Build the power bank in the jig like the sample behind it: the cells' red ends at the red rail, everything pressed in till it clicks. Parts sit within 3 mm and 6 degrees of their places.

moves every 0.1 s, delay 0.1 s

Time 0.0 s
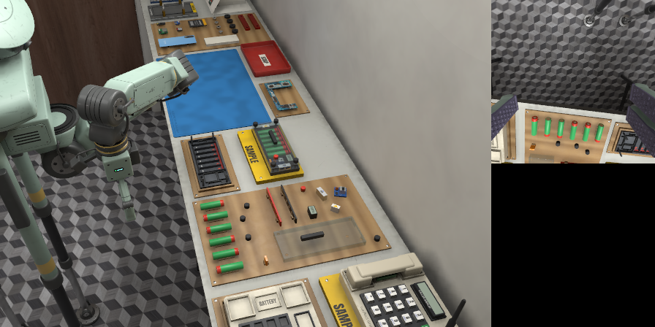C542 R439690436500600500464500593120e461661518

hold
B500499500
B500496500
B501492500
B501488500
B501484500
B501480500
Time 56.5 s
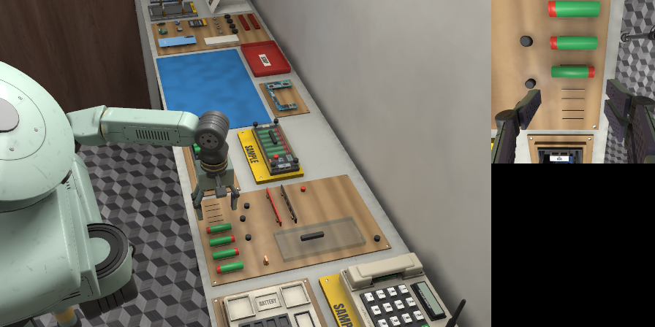C542 R487724459500600501403500477076e397670468

R501512497
R500504499500500500500
R500500500
hold
R500501500
R500505500
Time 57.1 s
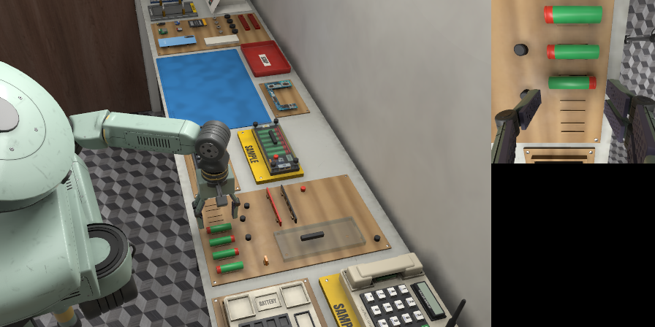C542 R487728458500600500403500477076e397672469

R500509500
R500512500
R500512500
R500508500
R500505500500500500476
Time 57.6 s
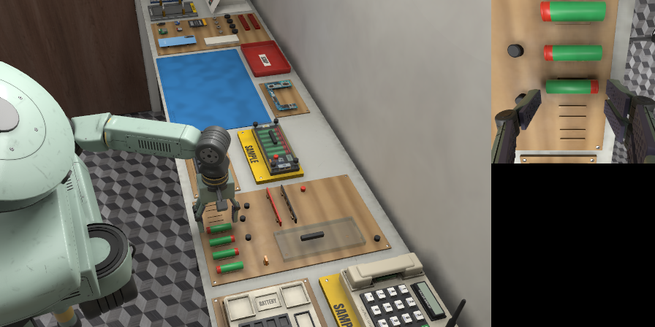C542 R487732458500600500403500477077e397674469

hold
hold
hold
hold
hold
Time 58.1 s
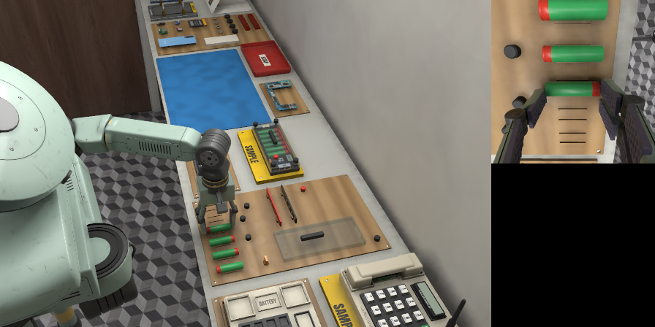C542 R487734458500600500403500477064e397675470

hold
hold
R500499500
R500490500
R500481501500498500500
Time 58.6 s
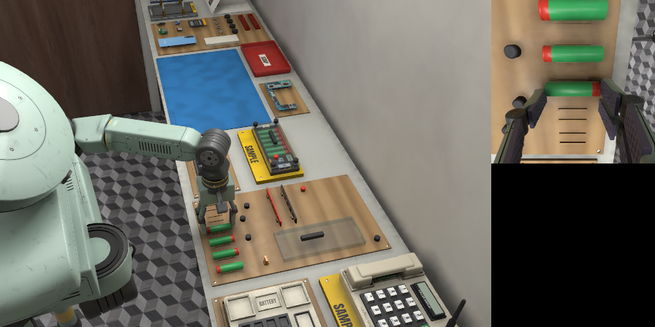C542 R487734458500600500403500477063e397675470

R500477503500492500500
R500478505500485500500e500495498
R498479511500474500500e499498499
R497481518500466500500
R496485527500461500500e496491494
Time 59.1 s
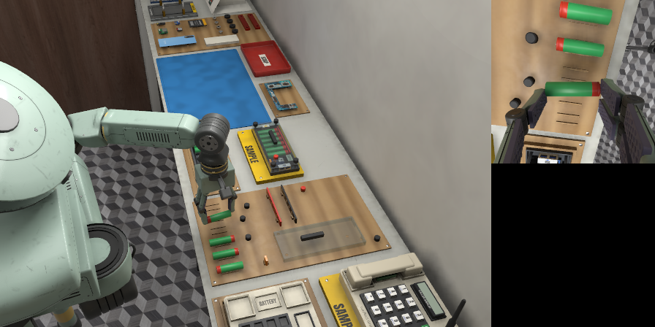C542 R487723460500600500410500457063e397672468

R495490532500460500500e497500498
R495494536500460500500e497500498
R494497537500460500500e498494496
R494499537501460500500e499501500
R494500537501460500500e500506503
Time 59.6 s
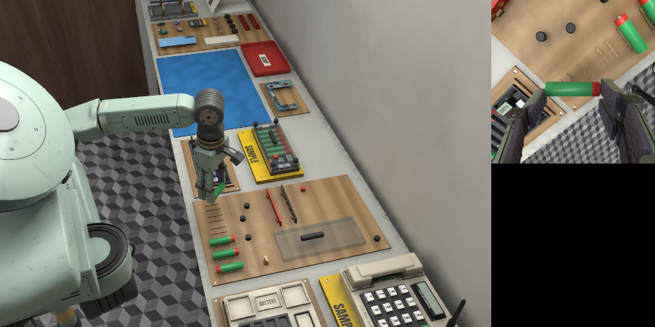C542 R485718476500600499458499409063e396669466

R495501536500461500500
R495500537500460500500
R495499536501461500500e505502503
R495500536501461500500e506507506
R495500537501460500500e507503505
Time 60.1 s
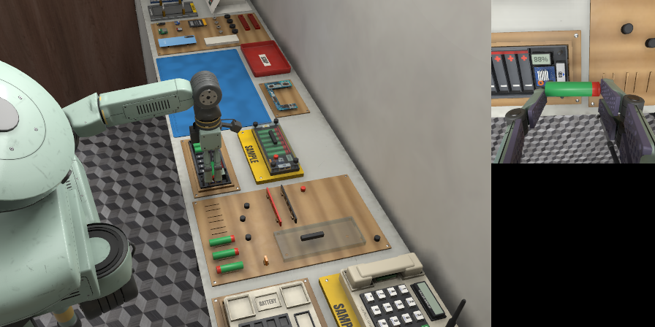C542 R482718495500600500527500404063e397670467

R494500537501460501500
R494500536501460500500
R495501535501461500500
R495503534500461500500
R496506531500461500500
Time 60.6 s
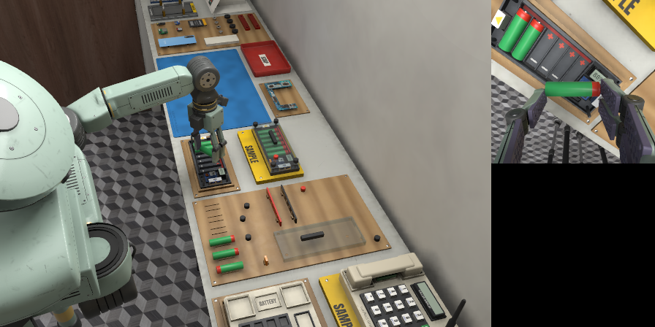C542 R479718514500600500583500444063e401669469

R496509527501460500500e509505505
R497511522501462500500e506513507
R498514515501466500500e503513506
R499517510500471500500
R500516504501483500500
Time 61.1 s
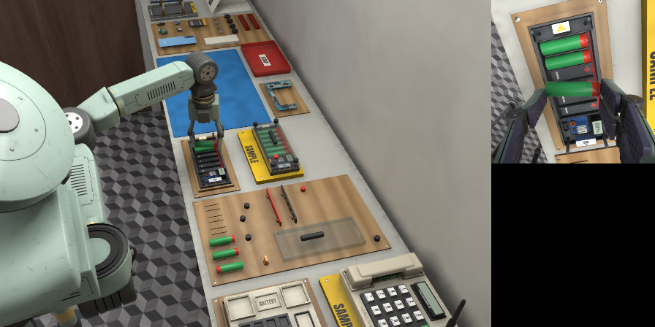C542 R477723527500600500600500509063e406673472

R499515501500493500500
R499510500
R500503500500500500500
hold
hold
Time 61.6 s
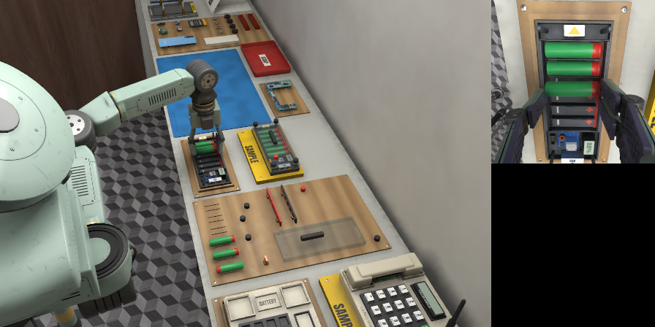C542 R477729528500600500597500524063e405675473

R500503500500501500500
R500506500
R500506500500501500500
R500503500
R500503500
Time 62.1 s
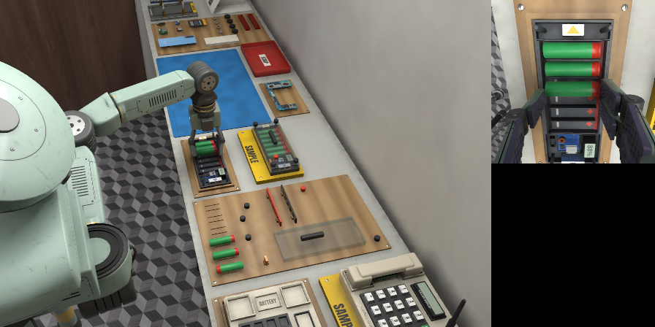C542 R477731528500600500597500523063e405676473

R500505500
R500508500
R500510500
R500512500
R500511500
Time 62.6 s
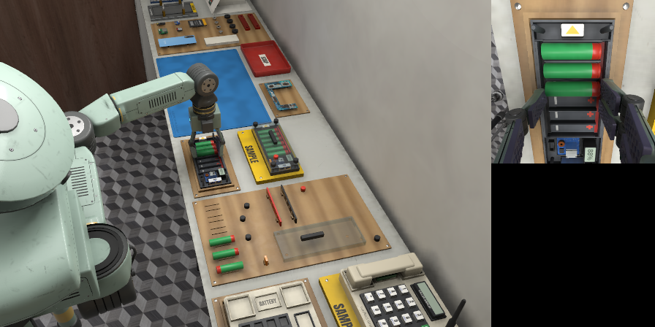C542 R477733528500600501597500523063e405676473

R500510500
hold
hold
R500506500
R500503500
R500501500
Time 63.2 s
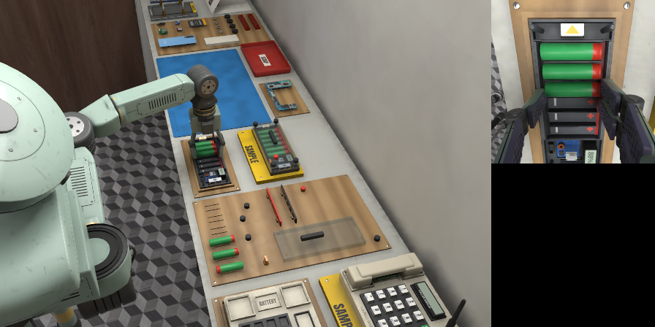C542 R477733528500600501597500523063e405677473

R500500500499500500510
R500500500499500500506
hold
hold
R500498500
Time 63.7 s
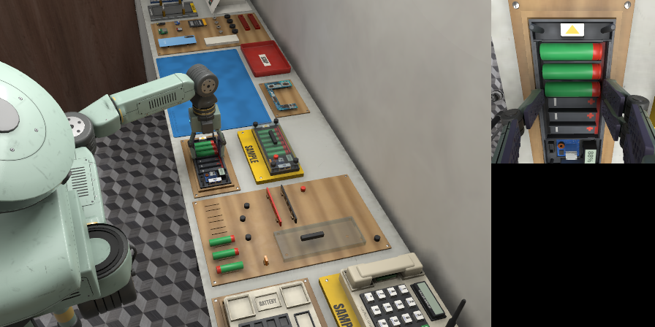C542 R477733528500600500597500523070e405677473

R500488500
R500476497
R502468485
R505467471500500500507
R508477453e486495493
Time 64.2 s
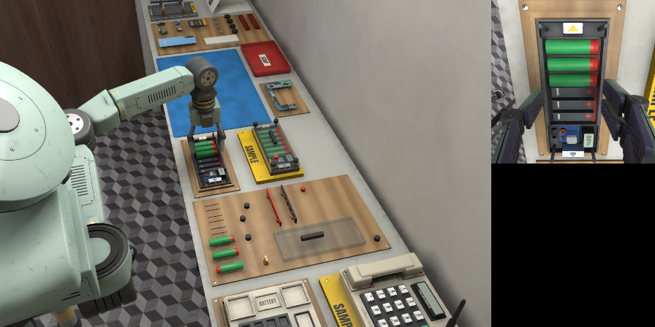C542 R477725526500600500597500523070e405673472

R510487441e482500493
R511496434e483498492
R511499433e486494491
R511501432e492505498
R511501433e496506501
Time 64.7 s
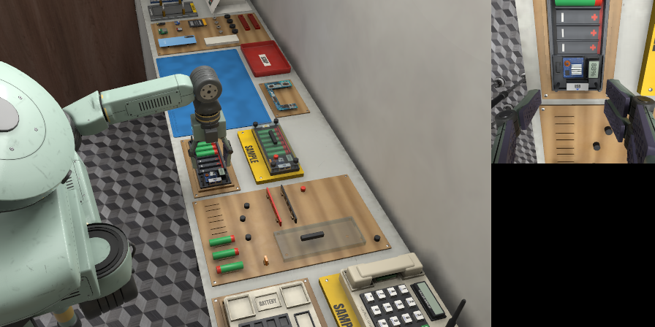C542 R482718496500600501597500523076e397669467

R512501431e501499500
R512500432e505494500
R511502433e512504507
R510505437e516504509
R509512447e516500507
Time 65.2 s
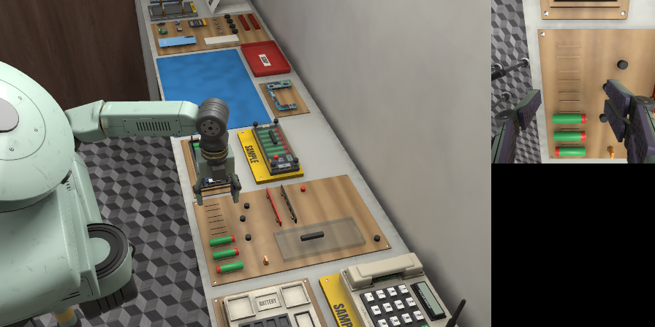C542 R488718462500600501597500523076e398669468

R507518458e514498505
R505522474e510503505
R502520489
R501513497
R500505499
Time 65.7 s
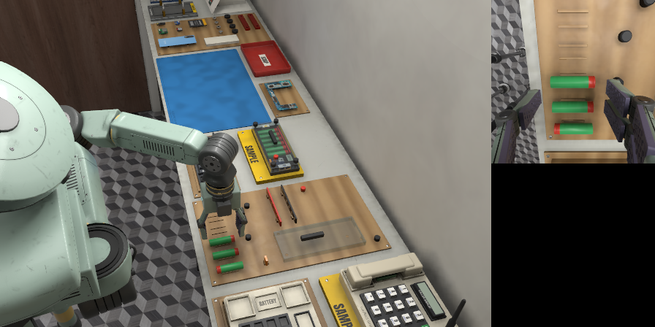C542 R491727444500600500597500523077e404670470

hold
R500500500
R500501500
R501505500
R501509500500499500500
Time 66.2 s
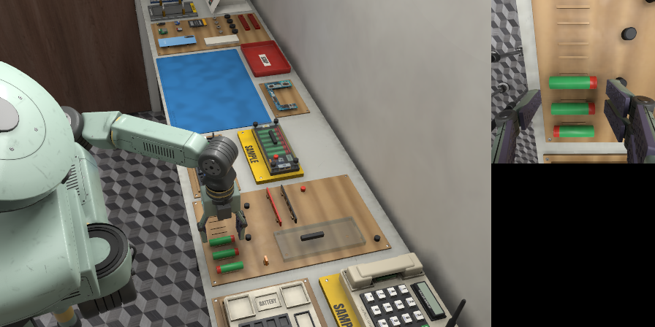C542 R491728444500600500597500523076e404670471

R500512500
R500512500
R500508500
R500505500500500500476
hold
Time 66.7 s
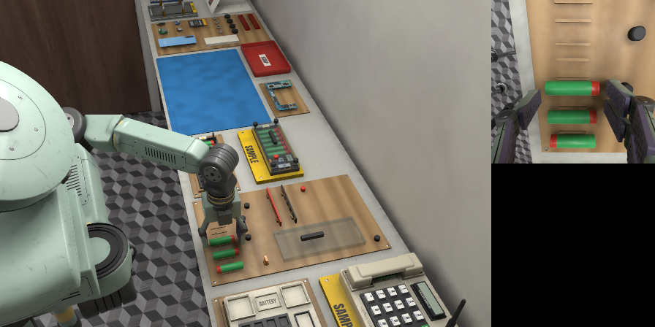C542 R491733444500600500597500524076e405672471

hold
hold
hold
hold
hold
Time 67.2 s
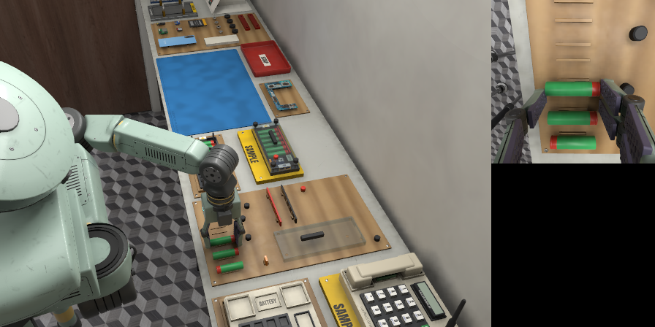C542 R491734444500600500597500524064e404672471

hold
R500499500
R500490500
R500479502
R498469510
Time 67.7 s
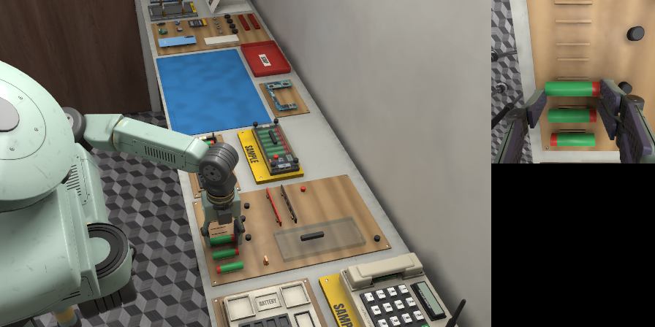C542 R491731444500600500597500524063e404671471

R496467521
R494472539
R492482555e487510499
R490493565
R489498568
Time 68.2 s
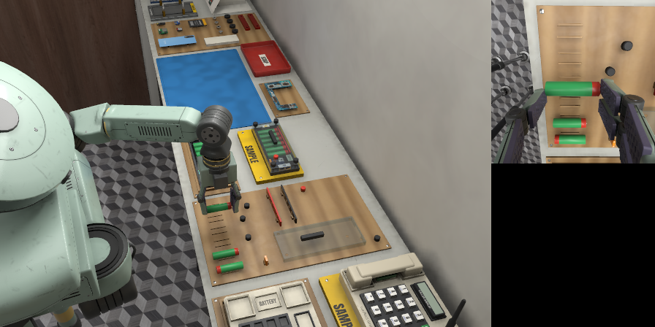C542 R488718462500600499597500524063e399671469

R489500569
R489501568
R489502569
R490501568502501500500
R490503567
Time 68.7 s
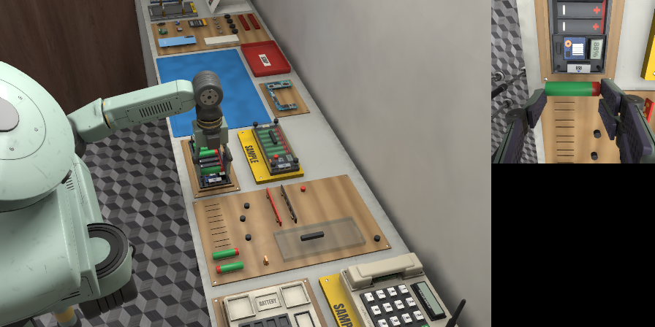C542 R483718496500600499597500524063e398676470

R490507561
R492516549
R495523536
R498525520
R500521508
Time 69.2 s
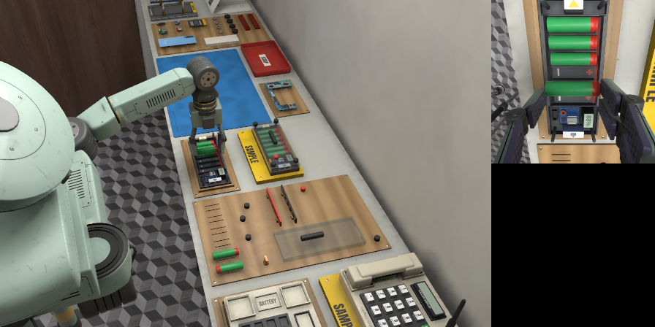C542 R479725521500600499597500523063e403681474

R501513501
hold
hold
hold
R499503500
R498505500500499501500
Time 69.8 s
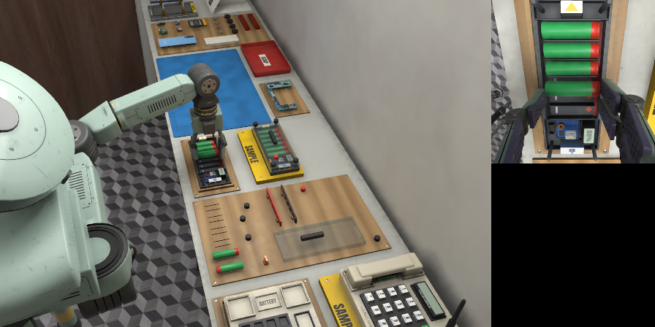C542 R479729522500600500597500523063e403684475

R499505500
R500503500
R500504500
R500506500
R500508500e500508502
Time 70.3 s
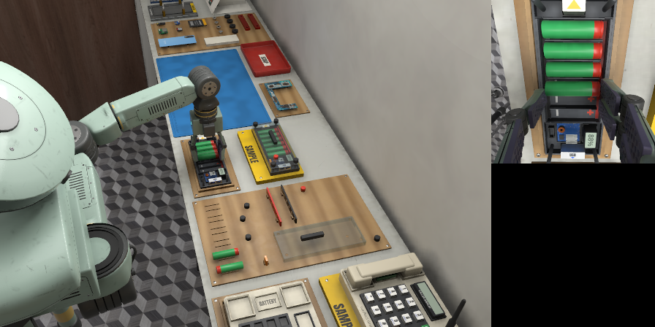C542 R478731522499600500597500524063e403684475

R500510500
R500512500
R500512500
hold
hold
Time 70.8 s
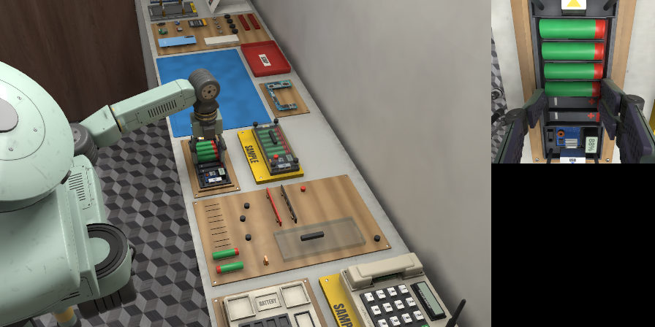C542 R478733522500600501597500524063e403686475

R500506500
R500503500
R500501500
R500500500499500500510
R500500500499500500506
hold
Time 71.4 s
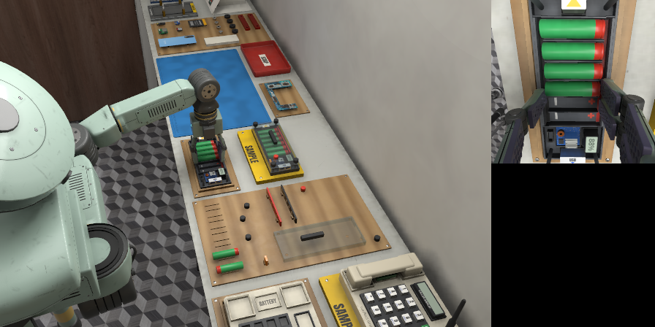C542 R478733522500600500597500524065e402686475

hold
R500498500
R500489500
R500478498
R502470488
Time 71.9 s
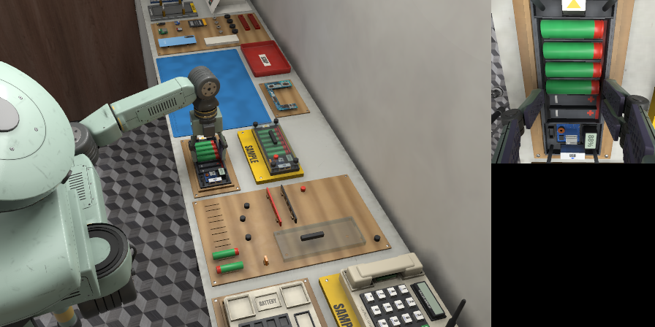C542 R478730522500600500597500524070e403686475

R504468476500500500507
R507476460
R509485447
R511494438
R511498436
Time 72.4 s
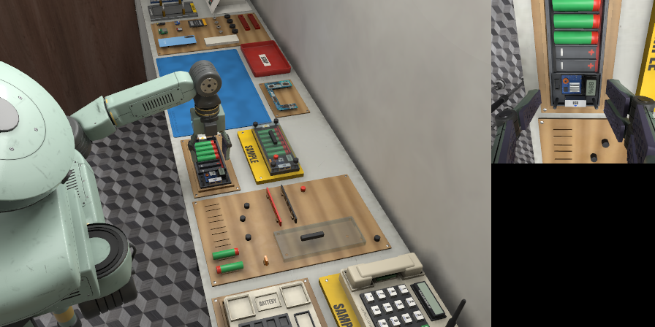C542 R481718504500600501597500524077e400678472

R511500437
R511501436
R511500436e501493498
R512501436e506493500
R512501435e510490501
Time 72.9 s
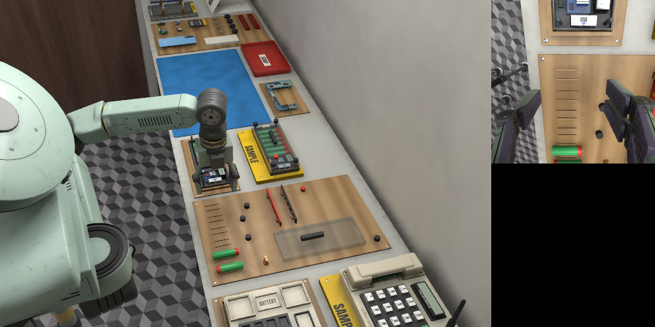C542 R486718472500600501597500524077e398673469

R512501436e514487501
R511502438e518487502
R510506443e525502510
R509512452e525508513
R507519463e521507510
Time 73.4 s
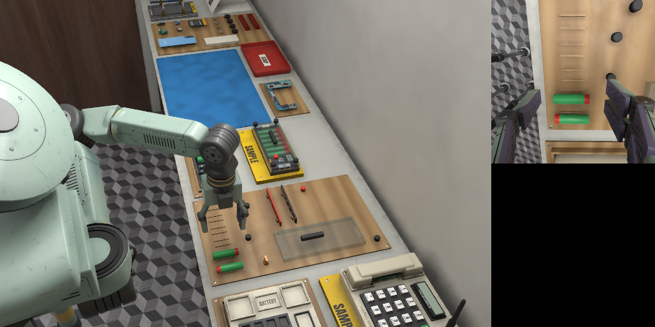C542 R492720441499600501597500524077e406668470

R504521478e512503505
R502519489e506505504
R501511498
R501505500
hold
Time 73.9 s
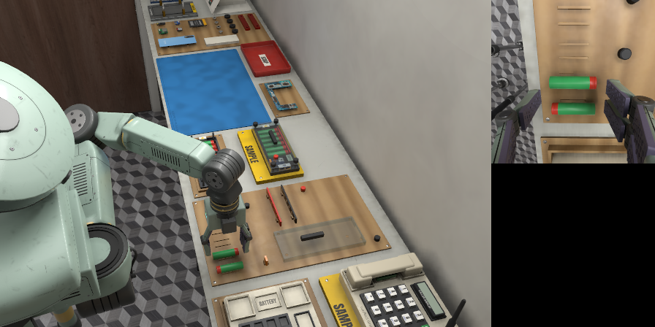C542 R493728434500600500597500524077e412671473

hold
R500505500
R500509500
R500512500
R500511501
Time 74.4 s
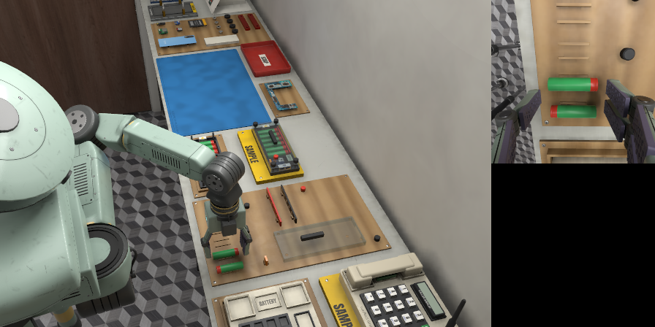C542 R493731434500600500597500524077e412672474

R500508500
R500505500500500499476
hold
hold
hold
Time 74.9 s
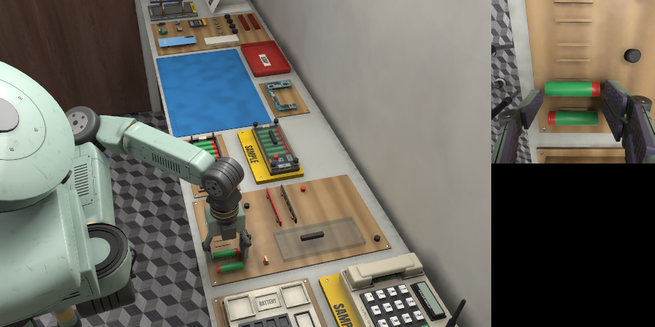C542 R493734434500600500597500524069e412673474

hold
hold
hold
hold
R500499500
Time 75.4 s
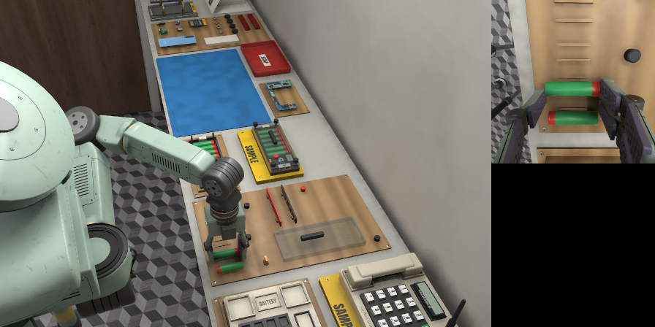C542 R493734434500600500597500524063e412673474

R500491500
R500481501
R499472507
R497467516
R494472533500500501500e485503497
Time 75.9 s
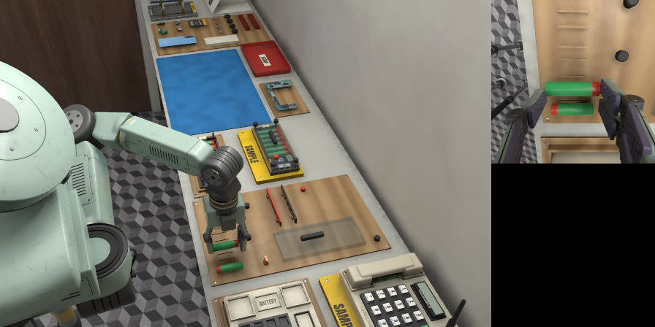C542 R493725435501600500597499524063e411671473

R492480549
R491491560
R490497562
R489500564
R489501564
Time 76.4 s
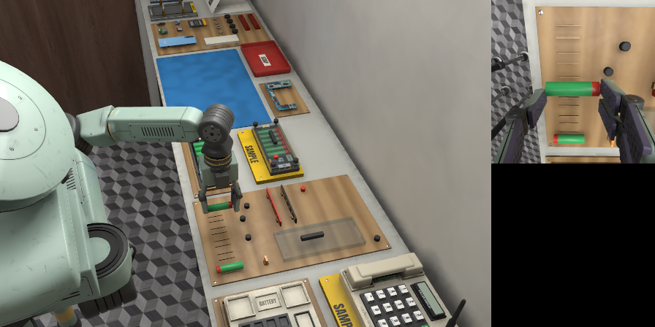C542 R489718462500600499597500524063e402675472

R490501563e491497495
R490501563e495493495
R490500564
R489501564
R490504562
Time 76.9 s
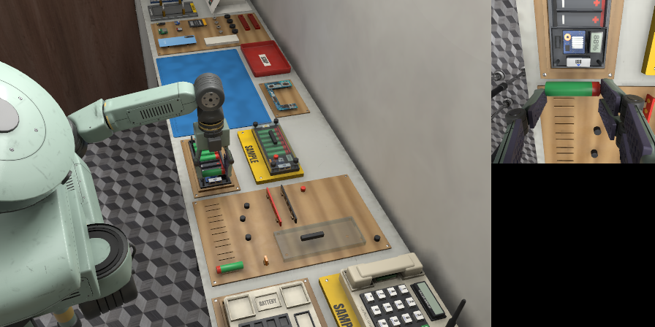C542 R483718494500600499597500524063e398677471

R491509556
R494517545
R496523530
R498524516
R500519506
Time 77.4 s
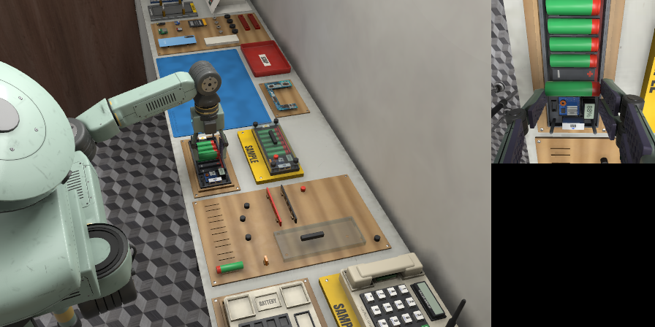C542 R480725516500600499597500524063e402681474

R500511501
hold
hold
R500500500
R500501500
R500503500
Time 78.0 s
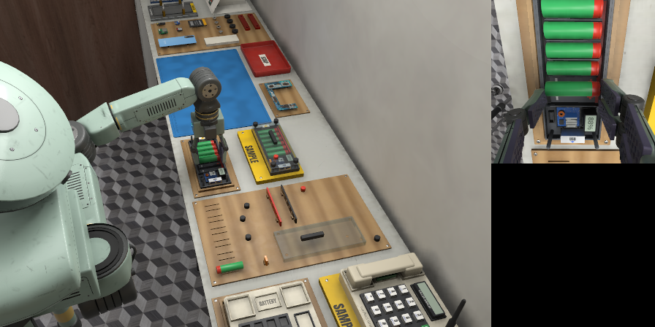C542 R480729517500600500597500524063e402684474

R499505500
R499505500
R500504500
R500504500
R500505500
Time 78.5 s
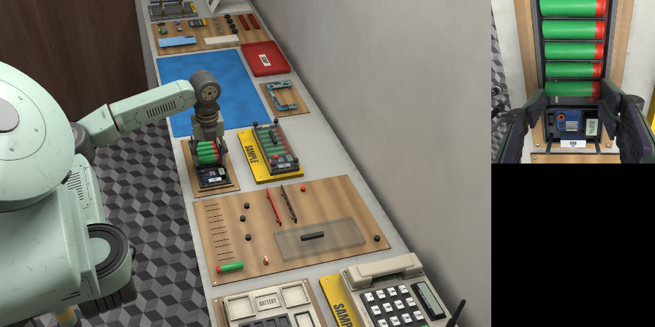C542 R479731517500600500597500524063e401685474

R500508500
R500510500
R500511500
R500510500
hold
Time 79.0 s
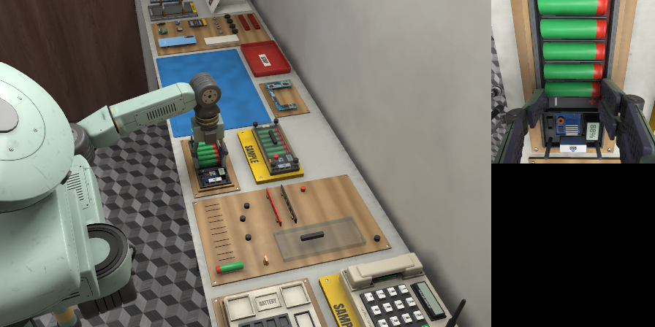C542 R479733517500600501597500524063e401686474

hold
R500506500
R500503500
R500501500
R500500500499500500510
R500500500499500500506
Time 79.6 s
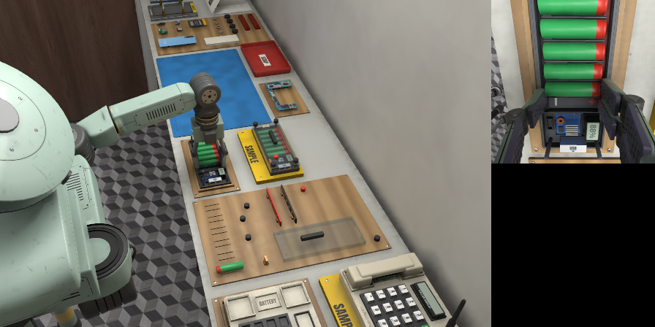C542 R479733517500600501597500524063e401686474

hold
hold
R500498500
R500489500
R501478498
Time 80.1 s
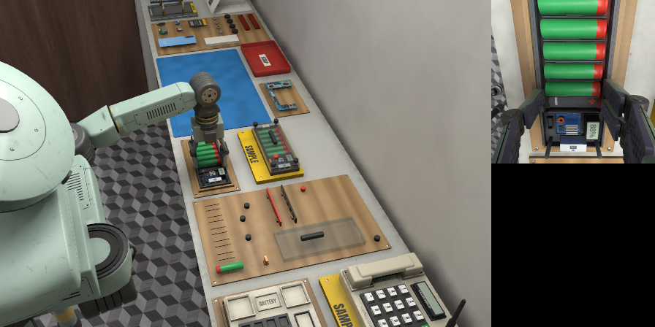C542 R479733517500600500597500524070e401686474

R502469488
R504468475500500500507
R507475459e494487494
R509486446e492492494
R511494438
